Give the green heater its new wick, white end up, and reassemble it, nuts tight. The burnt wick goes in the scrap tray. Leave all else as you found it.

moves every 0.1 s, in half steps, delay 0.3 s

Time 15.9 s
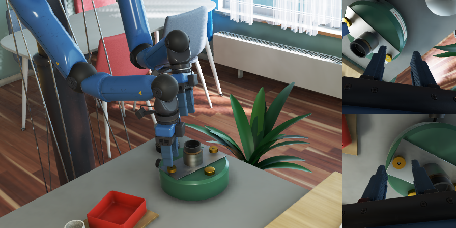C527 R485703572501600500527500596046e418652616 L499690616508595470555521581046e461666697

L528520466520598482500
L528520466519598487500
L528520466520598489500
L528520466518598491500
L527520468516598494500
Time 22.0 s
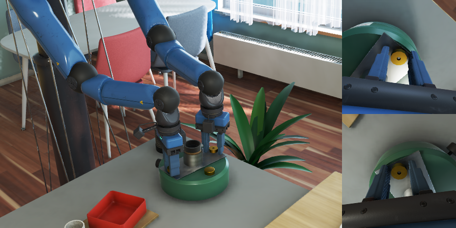C527 R485713572500600500485500599037e419652616 L517712597500600500582500443037e479641666

R500498500500614500500 L500498500500614500500
R500500500500614500500 L499498502500614500500
R500500500500616500500 L500498500500614500500
R500500500500616500500 L500500500500614500500
R500498500500606500463 L500500500500606500463
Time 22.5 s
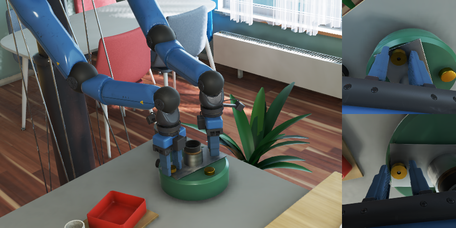C527 R485712571500600500580500559037e419652616 L517712597500600500487500401037e479641666

R499498502500566500500 L499500502500566500500
L500498500500524500500
hold
R500500500498500499500
hold
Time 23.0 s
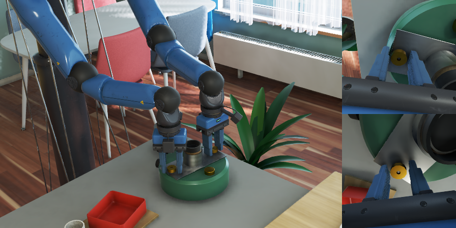C527 R485712572499600500600501490033e419652616 L517713597500600500424500435027e479641666

hold
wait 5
R500500500501452498500 L498498499498452499500
R500500500501402498500 L500496500498402499500
R500500500500386500500 L500496500500386500500
R500500500500386500500 L500498500500386500500
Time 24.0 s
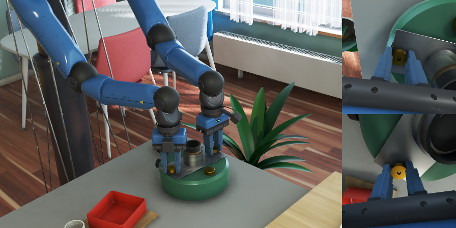C527 R485712572500600500600500495027e418652616 L517713597500600500427500431027e479641666

R500500500500386500500 L500498500500386500500
R500500500500386500500 L500498500500386500500
R500500500500386500500 L500498500500386500500
R500500500500384500500 L498498499500386500500
R500500500500386500500 L498498499500386500500
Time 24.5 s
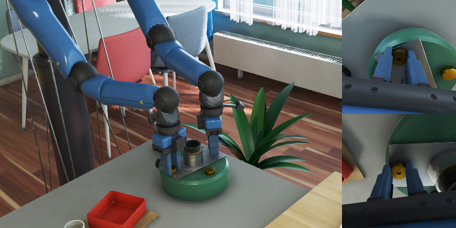C527 R485712572500600500552500585027e419652616 L517713597500600500526500403027e479641666

R500500500500386500500 L498498499500384500500
R500500500500386500500 L500498500500384500500
R500500500500384500500 L500498500500386500500
R500500500500384500500 L500498500500386500500
R500500500500386500500 L500498500498386499500
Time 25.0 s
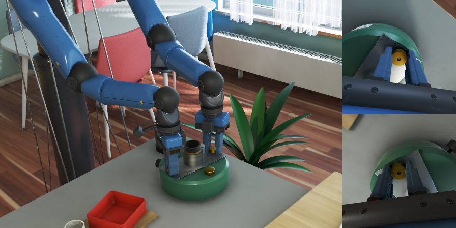C527 R485712572500600500449500586027e418652617 L517712597500600500598500479027e479641666

R500500500500386500500 L500496500498386499500
R500500500500386500500 L498496499500384500500
R500500500500386500500 L498498499500384500500
R500500500500392500510 L498498499500394500510
R501500498500432500500 L500498500500434500500
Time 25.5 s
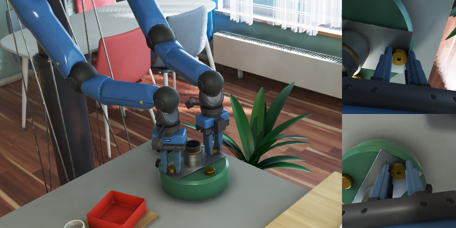C527 R485712572500600500400500494027e418652617 L517712597500600500564500577027e479641666

hold
L500498500500496500500
R499500502500508500500 L500500500500508500500
R499498502500548500500 L499500502500548500500
R499498502500592500500 L499500502500592500500
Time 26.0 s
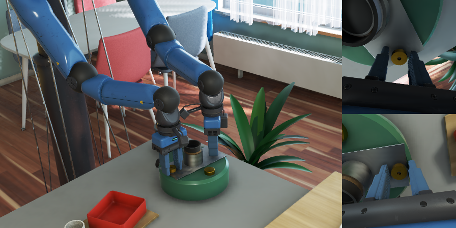C527 R485712571500600500423500437037e419652616 L517712597500600500507500600037e479641666

R500498500500612500500 L499500502500612500500
R500500500500614500500 L499500502500614500500
R500500500500614500500 L500500500500614500500
R500500500500614500500 L500500500500614500500
R500498500500614500500 L500498500500614500500
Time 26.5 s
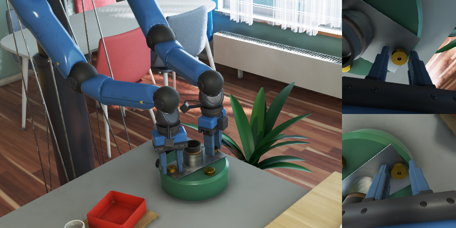C527 R485712572500600500400500500037e419652616 L517712597500600500569500572037e479641666

R499498502500614500500 L499498502500614500500
R499500502500614500500 L500498500501614498500
R500500500500616500500 L500500500501614498500
R500498500500616500500 L500500500500616500500
R500498500500614500500 L499500502500616500500
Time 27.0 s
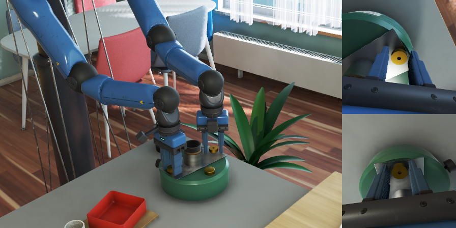C527 R485712572500600500454500589037e418652617 L517712597500600500596500473037e479641666

R500500500500614500500 L499498502500614500500
R500500500500614500500 L500498500500614500500
R499500502500614500500 L500500500500614500500
R499498502501614498500 L500500500500614500500
R500498500501614498500 L500500500500614500500
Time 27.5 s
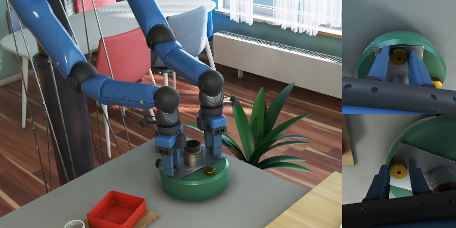C527 R485712571500600500557500582037e419652616 L517712597500600500520500402037e479641666

R500500500500608500463 L500498500500608500463
R500500500500566500500 L500498500500566500500
R500500500500522500500 L500498500498522499500
hold
L497500500500500500500
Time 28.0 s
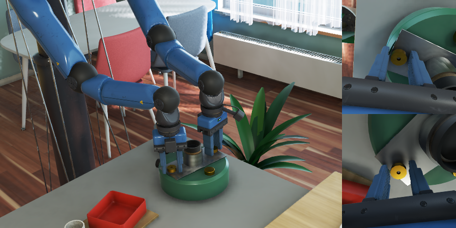C527 R485712572500600500600500494036e419652616 L517712597500600500427500432037e479640666

hold
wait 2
R500498500500452500500 L499500502500452500500
R502498501500402500500 L499500502500402500500
R500498500500386500500 L497500500500386500500
R500498500500386500500 L497500500500386500500
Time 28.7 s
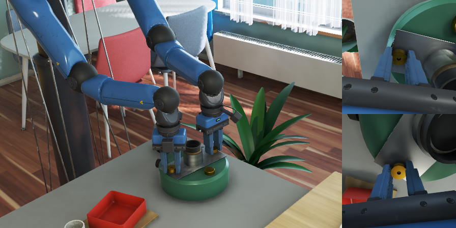C527 R485712572500600500600500495027e419652616 L517712597500600500427500431027e479641666

R500498500500386500500 L498500499499386502500
R500498500500386500500 L498500499499386502500
R500498500500384500500 L498500499500386500500
R500498500500384500500 L498500499500386500500
R500498500500386500500 L498500499500384500500
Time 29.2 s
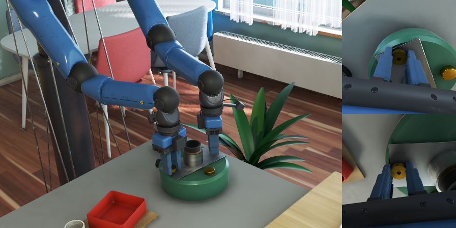C527 R485712572500600500552500585027e419652616 L517712597500600500526500403027e479641666

R500498500500386500500 L498500499500384500500
R500498500500386500500 L498500499498386499500
R500498500500384500500 L498500499498386499500
R500498500500384500500 L498500499498386499500
R500498500500386500500 L500500497500386500500
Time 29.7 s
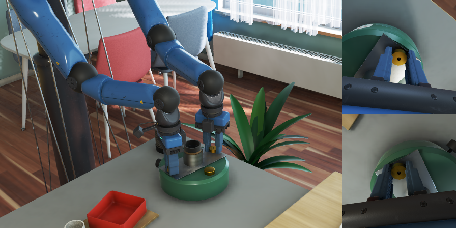C527 R485712572500600500449500586027e418652617 L517712597500600501598500478027e479641666

R500498500500386500500 L500500497499384502500
R501498498500386500500 L500500497498384499500
R501498498500384500500 L501500498498386499500
R501498498500392500510 L501500498498394499510
R501498498500434500500 L501500498500434500500
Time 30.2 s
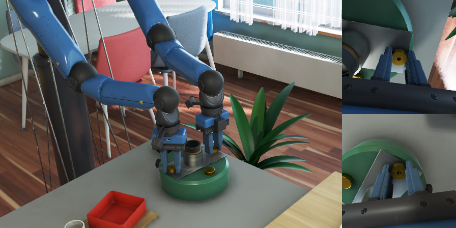C527 R485712572500600500400500494027e418652616 L517712597500600501564500577027e479641666

R501498498500478500500 L500500500499476502500
L500500500
R499502502500508500500 L500500500498508499500
R499500502500548500500 L500500500500550500500
R499500502500592500500 L499500502500592500500
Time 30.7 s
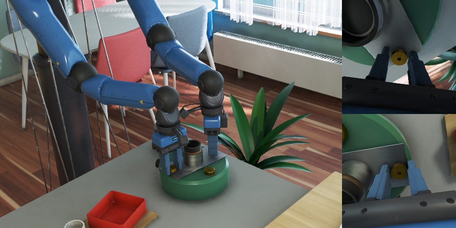C527 R485712571500600500423500437037e419652616 L517712597500600500507500600037e479641666

R499498502500612500500 L500498500500610500500
R499500502500614500500 L500498500500614500500
R500500500500614500500 L500498500500614500500
R500500500500614500500 L499500502500614500500
R500498500500614500500 L499500502500616500500
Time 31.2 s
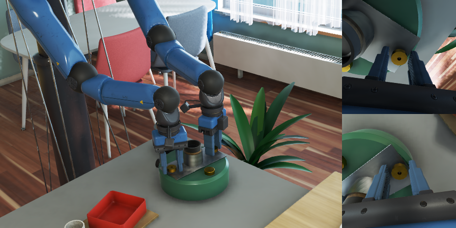C527 R485712572500600500400500500037e418652616 L517712597500600500569500573037e479641666

R500500500500614500500 L500500500500616500500
R500500500500616500500 L500498500500614500500
R500498500500616500500 L500498500498614499500
R499498502500614500500 L500500500498614499500
R499500502500614500500 L499500502501614498500
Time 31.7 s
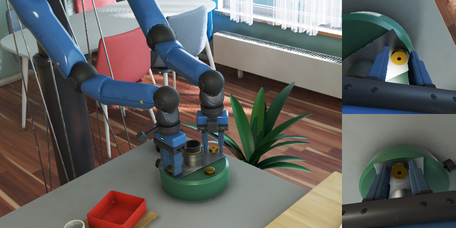C527 R485712572500600500454500589037e419652617 L517712597500600500596500472037e479640666

R500500500500614500500 L500498500501614498500
R500498500500614500500 L500500500500614500500
R500498500501614498500 L500500500500616500500
R500500500501614498500 L500500500500616500500
R498500499500616500500 L499498502500614500500
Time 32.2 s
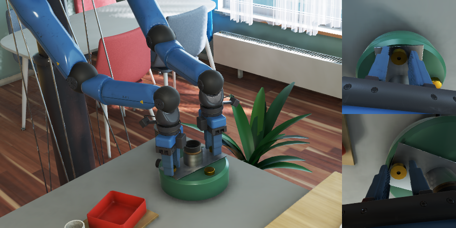C527 R485712572500600500557500582037e419652617 L517712597500600500520500402037e479641666

R497500500500608500463 L499498502500606500463
R499500502500566500500 L500500500500566500500
R500500500500522500500 L500500500500522500500
hold
R500498500 L500500500500500500500
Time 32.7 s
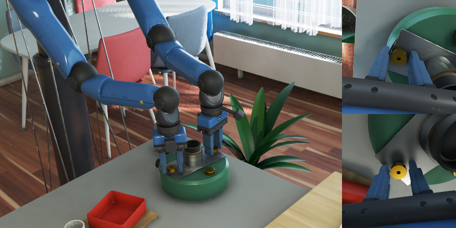C527 R485712572500600500600500494037e418652617 L517712597500600500427500432037e479641666

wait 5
R502496501
hold
hold
R502496501500452500500 L498500499500452500500
R502496501500404500500 L498500499500404500500
